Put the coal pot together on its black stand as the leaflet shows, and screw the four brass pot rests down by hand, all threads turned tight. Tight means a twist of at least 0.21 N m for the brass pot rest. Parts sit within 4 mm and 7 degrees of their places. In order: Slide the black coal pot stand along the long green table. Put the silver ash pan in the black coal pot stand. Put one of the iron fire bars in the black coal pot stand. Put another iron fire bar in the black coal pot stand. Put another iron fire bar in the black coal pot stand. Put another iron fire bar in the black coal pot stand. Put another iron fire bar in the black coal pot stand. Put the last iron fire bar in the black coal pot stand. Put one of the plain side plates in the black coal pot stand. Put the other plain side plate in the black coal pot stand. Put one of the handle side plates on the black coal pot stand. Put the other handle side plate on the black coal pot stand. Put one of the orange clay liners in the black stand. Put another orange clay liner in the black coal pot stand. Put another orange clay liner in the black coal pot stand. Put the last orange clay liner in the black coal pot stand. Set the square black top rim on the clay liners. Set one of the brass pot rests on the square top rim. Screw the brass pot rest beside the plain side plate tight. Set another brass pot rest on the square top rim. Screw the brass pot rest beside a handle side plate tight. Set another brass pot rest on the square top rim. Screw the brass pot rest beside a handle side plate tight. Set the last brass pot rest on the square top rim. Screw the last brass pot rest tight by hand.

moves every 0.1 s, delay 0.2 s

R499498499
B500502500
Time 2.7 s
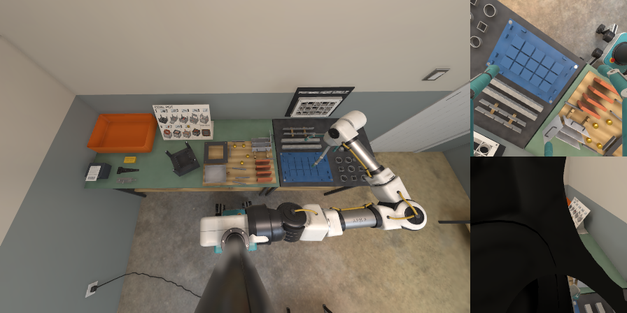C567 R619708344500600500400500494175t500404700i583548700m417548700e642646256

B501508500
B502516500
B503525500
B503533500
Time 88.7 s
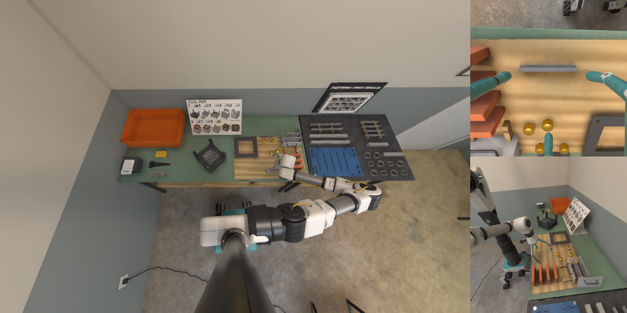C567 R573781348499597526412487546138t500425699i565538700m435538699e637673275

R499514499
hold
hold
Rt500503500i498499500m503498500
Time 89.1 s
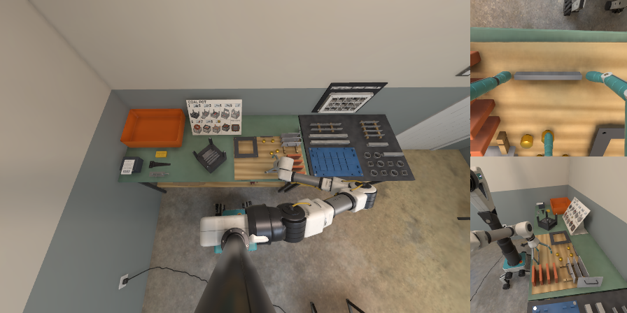C567 R573787348499597526412487546138t500425699i565538700m435538699e636676277

Rt500509500i493496500m508495500
R499499499t500512500i490494500m511494500
Rt500510500i490494500m505497500
Rt500497500i501500500m505497500
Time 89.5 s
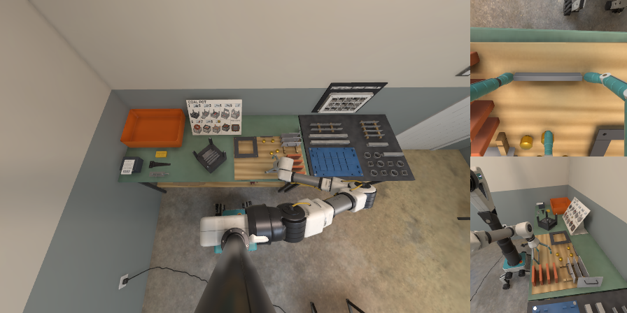C567 R573787348499597526412487546122t500433699i559535699m443533699e636676277

Rt500504501i495495501m505497501
Rt500510501i490491501m511494501
Rt500515500i485489500m513493500
Rt500513500
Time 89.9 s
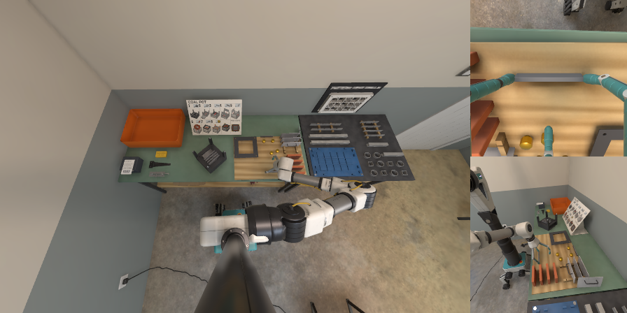C567 R573787348499597526412487546114t500434700i558535700m451528700e636676277

Rt500514500i485485500m507496499
Rt500512500i488484500m502499500
Rt500509500i492486500m496502500
Rt500507500i495488500m493504500
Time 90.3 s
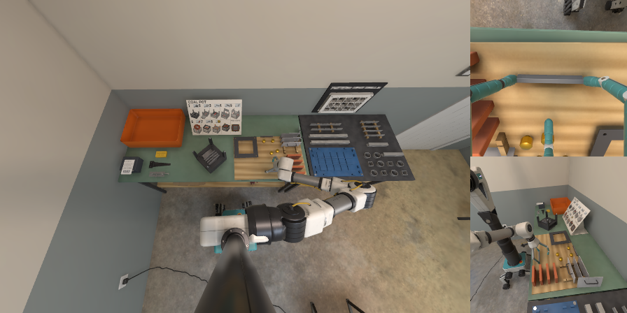C567 R573787348499597526412487546104t500436699i555537699m461522699e636676277

Rt500505500i496489500m492504500
hold
Rt500509500i488488501m502499500
Rt500513500i484485501m508495500
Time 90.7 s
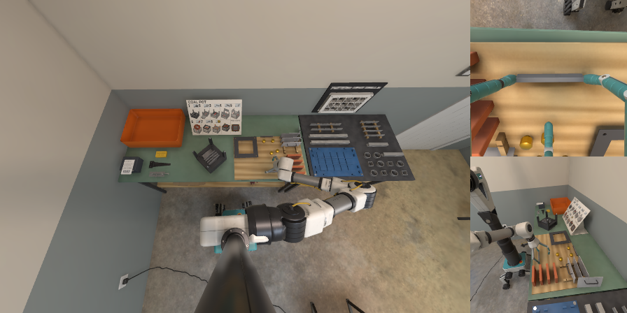C567 R573787348499597526412487546113t500435699i559535699m453527699e636676277

R499498499i483485500m509495500
Ri485485500m505497500
Rt500510500i490486500m498502500
Rt500508501i493488501m493504501
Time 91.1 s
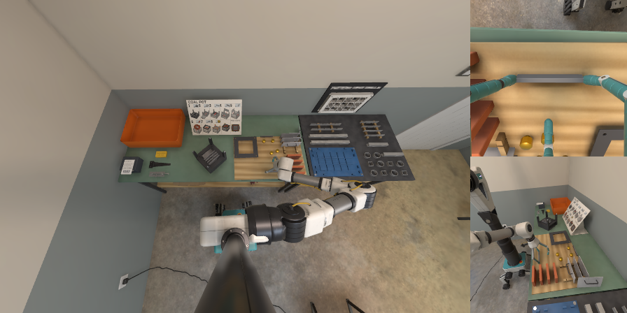C567 R573787348499597526412487546105t500436699i557536699m461522699e636676277

Rt500506501i495490501m492505501
Rt500505501i496492501m493504500
Rt500509500i490489500m501500499
R499494499t500513500i484485500m508495499
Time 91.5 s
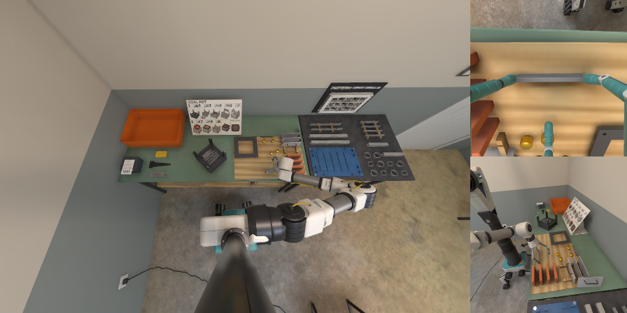C567 R573787348499597526412487546113t500435700i559535699m453527700e636676277

R499488499t500514500i483485500m509495499
R497477501i484485500
R494466504500499500500t500511500i488486500m499500500
R485458513500498500500t500508500i492487501m494503501
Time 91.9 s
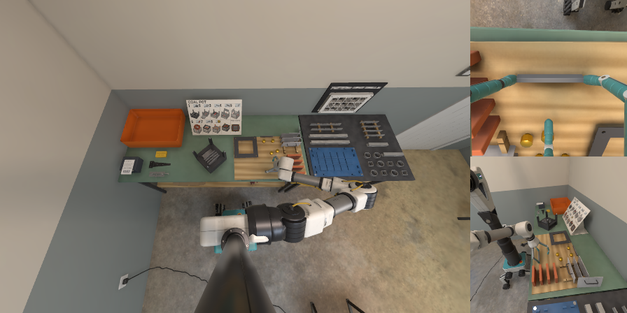C567 R573784348499597526412487546105t500436699i557536699m461523699e636675276

R472455526500497500500t500506501i494489501m492504501
R459459536500495499500t500505501i496491501m493504501
R449464544500494499500t500507501i492490501m498501500
R443470547499493499500t500512500i485487500m506497499e470517555
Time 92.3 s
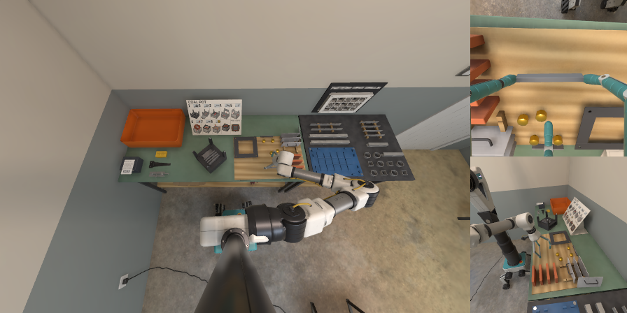C567 R565771355498596526411486543112t500435700i559535699m454527700e634674282

R440474547499492500500t500514500i483486500m509495499e465514557
R438478546500492500500i483485500e461512557
R436481544500492500500t500512500i487484500m502499500
R434484542501491500500t500509500i491486501m496502501
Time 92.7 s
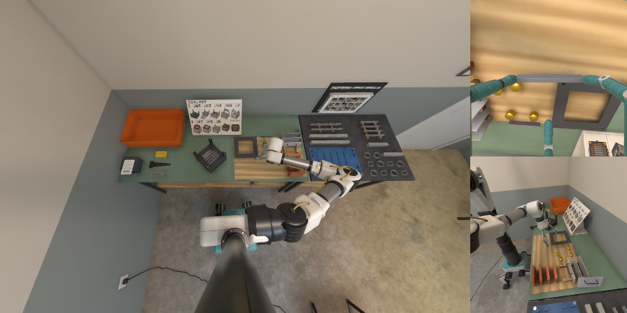C567 R547763371496597525407487536105t500436699i557537699m461522699e623680300

R432485541501491500500t500507500i493488501m493504501
R430487538501490500500t500505500i495490500m493504500
R429489535500490500500t500507500i493490500
R428491531500489500500t500511500i487487500m504498499e442502540
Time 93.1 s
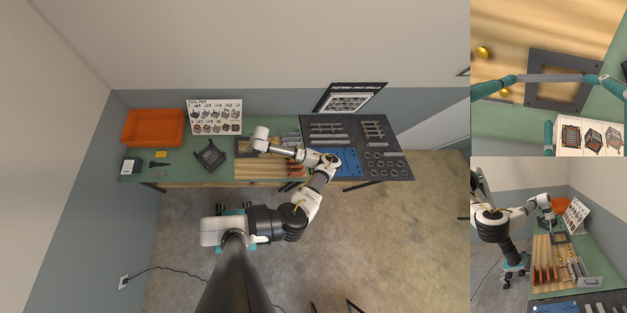C567 R526758384494597525404487526111t500435699i558535699m455526700e607683317

R426492528501489500500t500513500i483485500m508495499e441499537
R425494523501488500500
R423495519501488500500t500511501i487486501m501499501
R422497513501487500500t500508501i492487501m496503501
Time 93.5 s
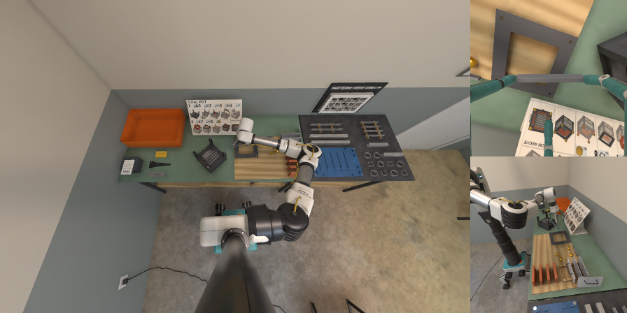C567 R503756394491597524402487514105t500436699i557536699m461522699e588684330

R422499506501487500500t500507501i494489501m493504501
R422502498501486500500t500505500i495491501m493504500
R423504490501486501500t500508500i491489501m499501500e441501511
R426506480500486501500t500513500i484485500m507496499
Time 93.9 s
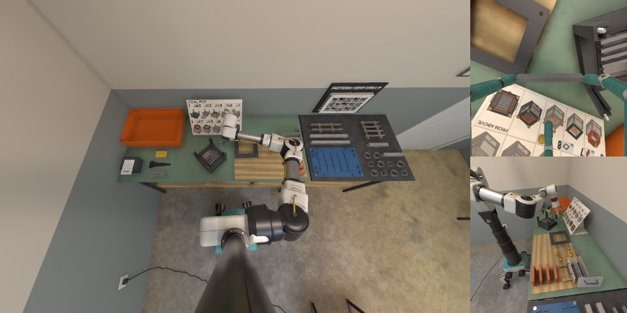C567 R478756398488597522401488499112t500435699i559535699m454526700e567684337

R429509470500486501500i483485500m509495499
R437513462500487500500t500513500
R446517458501488500500t500511500i488486500m499501500
R459517461501490500500t500508501i492487501m494503501
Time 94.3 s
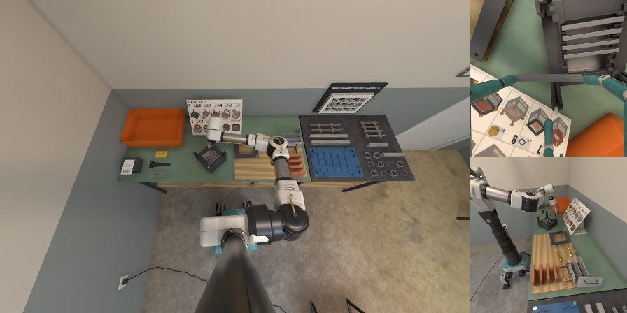C567 R455760390484597520402487484105t500436699i557536699m462522699e550686339

R473517470t500506501i494489501m492505501
R485513481500496501500t500505500i496491500m493504500
Rt500508500i491490501m499501500
Rt500512500i485486501m507496500
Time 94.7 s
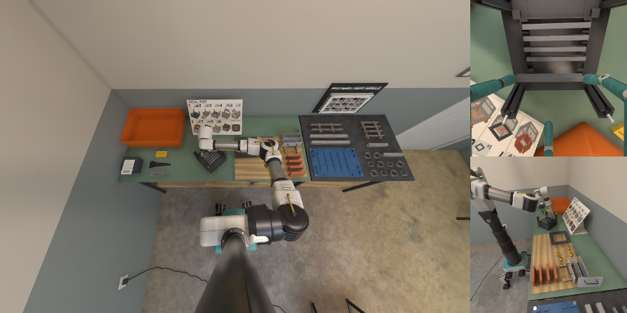C567 R444765380482597519404487475112t500435699i559535699m454527700e544690338

R499500497t500513500i483485500m509495499
hold
Rt500512500i487485500m501500500
Rt500509501i492487501m495503501
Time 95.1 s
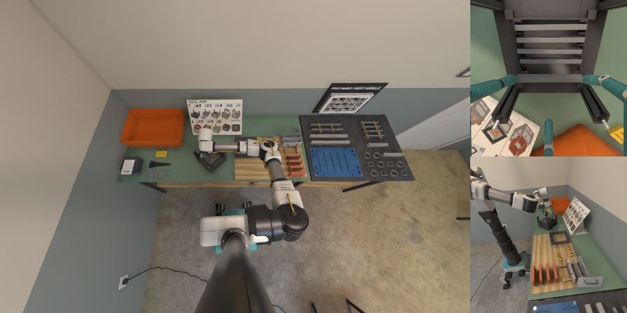C567 R443766379481596519404487474105t500436699i557536699m462522699e544691337

R499499499t500507501i494489501m492504501
Rt500505500i496491500m492504500
R499500499t500508500i492490500m497501500
Rt500512500i485486500m506497500
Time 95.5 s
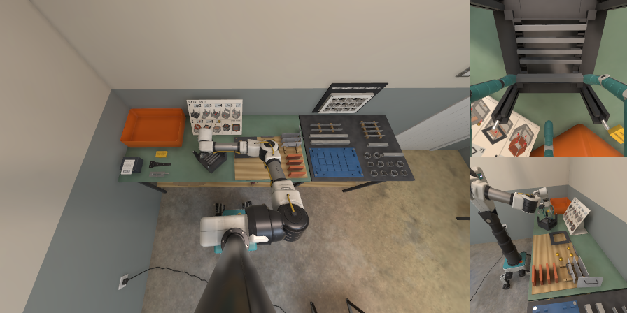C567 R443766379481596519404486474112t500435699i559535699m454526700e544691337

R499499499500500499500t500513500i483485500m509495499
R499499499t500513500
Rt500511500i488485501m501500500
Rt500508501i492487501m495503501
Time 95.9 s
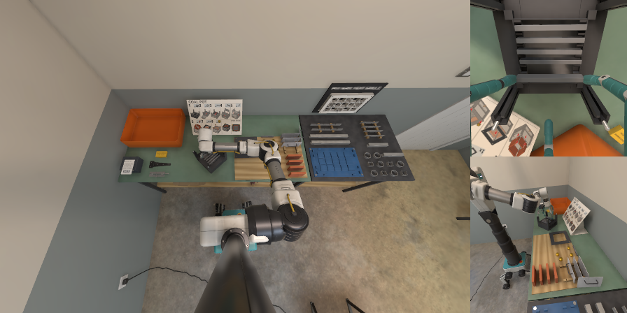C567 R443767379482597519404487474105t500436699i557536699m461522699e544691337

Rt500506501i495490501m491505501
R500503498t500504500i495492500m492505500
R500507498t500507500i492491501m497502500
R500513498t500511500i486487501m506496500
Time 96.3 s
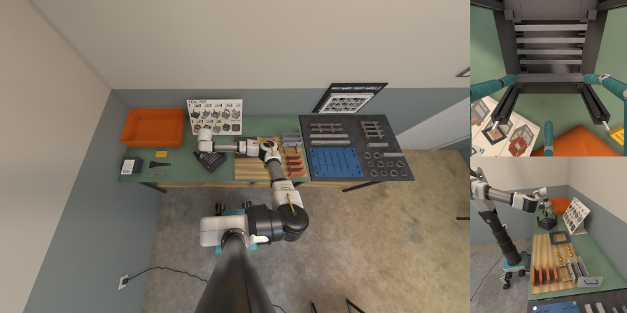C567 R443767379482597519404487474113t500435699i559535699m453527700e543691337

R500515498t500514500i483485500m509494499
R499514498
R499512499t500512500i486485500m502499500
Rt500509501i491487501m496502501
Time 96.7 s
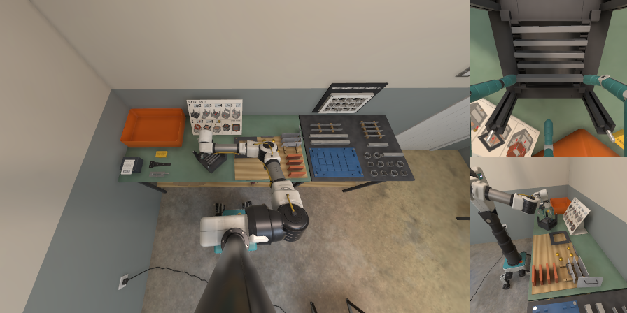C567 R444772379482597518404487474105t500436699i557536699m461522699e543693336

Rt500507501i494488501m493504501
Rt500506500i496490500m493504500
Rt500507500i493490500m497502500
Rt500511500i486486500m504498499
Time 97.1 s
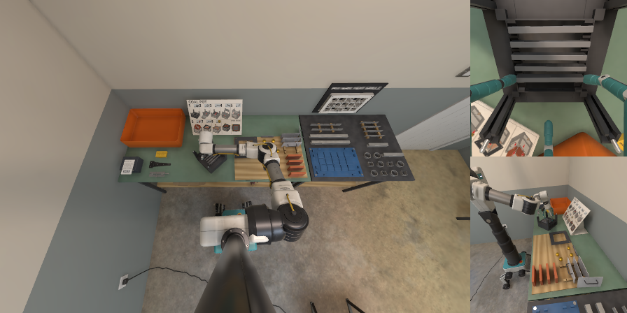C567 R443774379482597519404487474111t500435699i559535699m455526700e543694336

Rt500513500i483485500m508496499
Rt500506500i492493501m503498500
Rt500499500i501500500m495502501
Ri502500500m493504501
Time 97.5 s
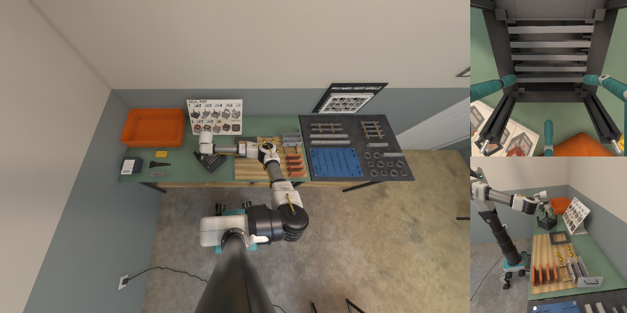C567 R443774379482597519404487474107t500435699i557536699m460523699e543694336

Rt500498500i503500500m494503500
R500495499t500498500m496502500
R500489498t500497500i503500500m497502500
R501478499t500495500i504502500m495503500e505487506
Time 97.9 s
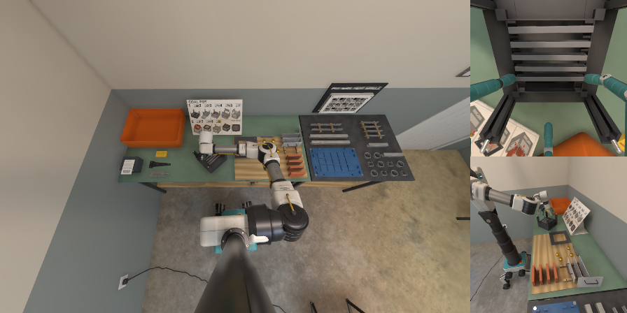C567 R444773379482597519404487474116t500433699i561537699m452527700e543694336

R504465501t500491500i508504500m486508500
R515457505500503500500t500495500i506502500m486509499
R531455511500506500500i502500500m491506499
R548461517500509500500i498498500
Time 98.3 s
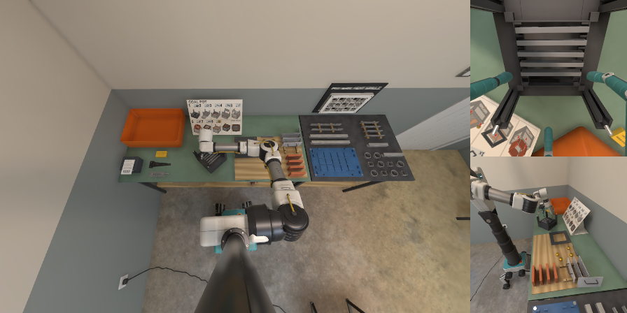C567 R445764379482597519404487475138t500424699i568540699m439535700e546689338

R559469522500510500500i497498500
R566479524499511500500
R568486525499512500500
R569492526500513499500e550491493
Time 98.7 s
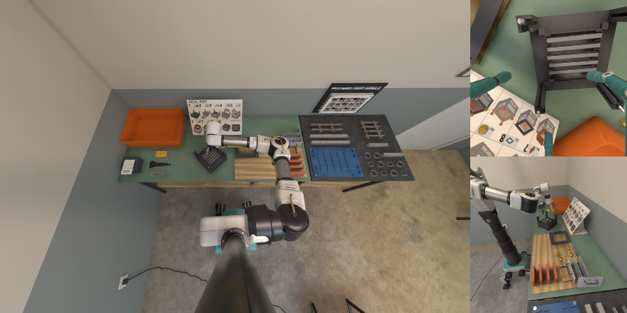C567 R463754386484596521402487485137t500425699i566538699m436537699e561685339

R569496526500513499500
R569499526500513499500
R570502526500513500500
R570505525500513500500
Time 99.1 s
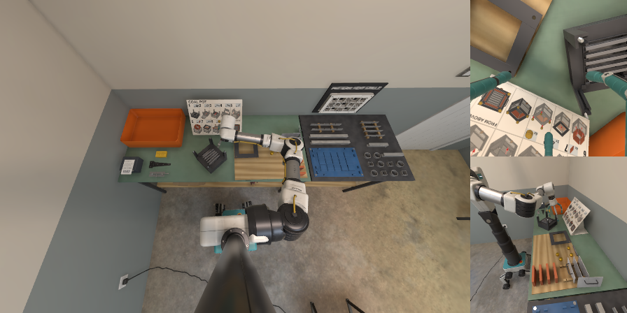C567 R486752395487597523401487500137t500425699i565538699m436537699e576682336

R570507526500512500500
R569509526500512499500
R569510526500512499500e531496485
R569512525500513499500e529496485
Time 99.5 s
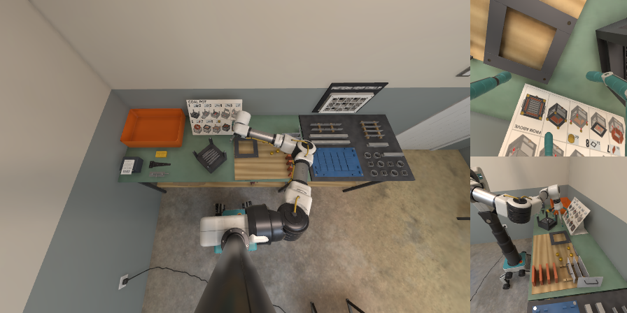C567 R509754404490597524402487513137t500425699i565538699m436537699e589682331

R569513525500513500500
R568515525500513500500
R568516526501512500500
R568518526501512499500
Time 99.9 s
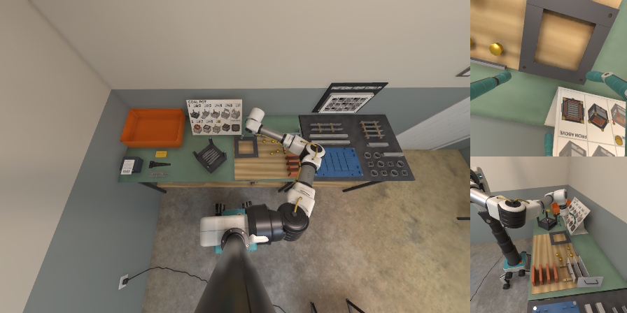C567 R531759412494597525405487527137t500425699i565538699m436537699e597681326

R567520525501512499500
R564523523500512499500e505503495
R558525521500511500500e501504497
R546524517501509500500
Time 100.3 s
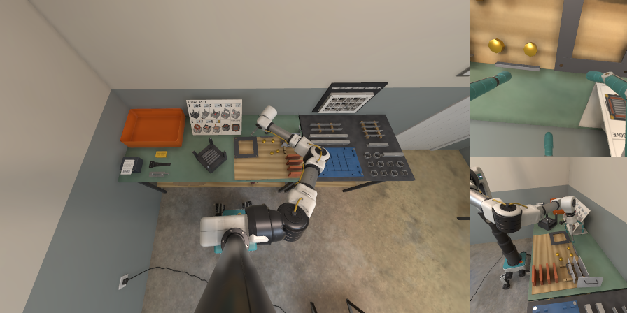C567 R554766421497597525409487540137t500425699i565538699m436537699e601683323

R531521511
R517515505501503499500
R507508502
hold
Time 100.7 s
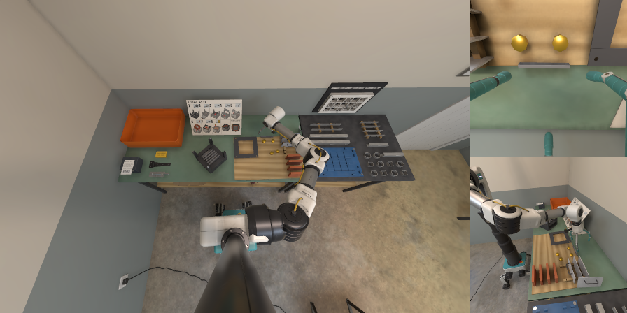C567 R566774425499597526413487547137t500425699i565538699m436537699e600684322

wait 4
R499498498
R499497498
hold
hold
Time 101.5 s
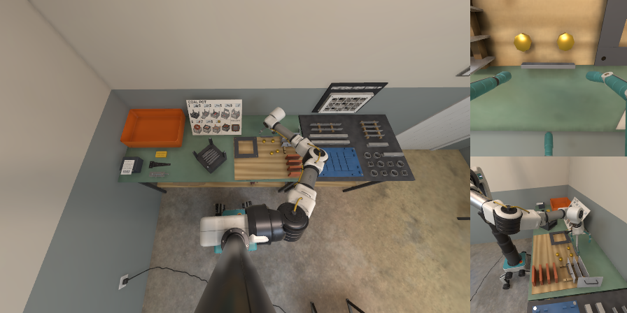C567 R567775426500597526413487547137t500425699i565538699m436537699e600685322

hold
hold
R499505499
R499513499
R499523499
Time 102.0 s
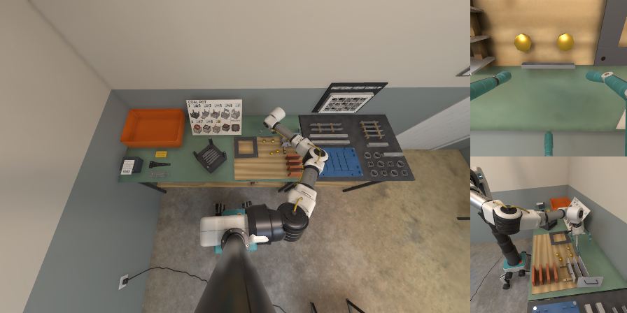C567 R567775426500597526413487547137t500425699i565538699m436537699e600685323

R499527500
R499527499
R499522499
R499514499
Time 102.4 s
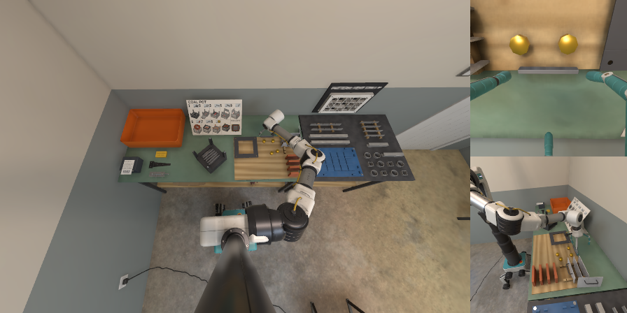C567 R567783426500597526413487547137t500425699i565538699m436537699e596689323

hold
hold
Rt500504500i497498500m503498500
Rt500510500i492495500m508495500
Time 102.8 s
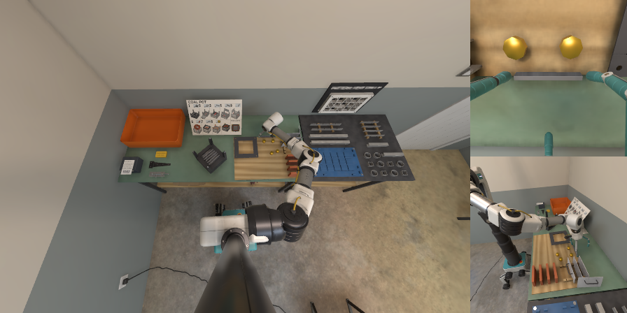C567 R567787426500597526413487547137t500425699i565538699m436537699e595691323

Rt500513500i489494500m511493500
Rt500503501i497498501m504498501
Rt500505501i493495501m505497501
Rt500509501i487490501m510495501
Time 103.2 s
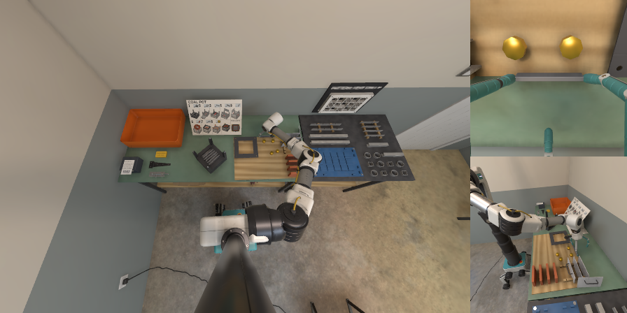C567 R567787426500597526413487547120t500433699i559536699m445531699e595691323

Rt500511500i486489501m511493500
Rt500515500i484487500m511494499
Rt500515500i486485500m507496499
Ri487483500
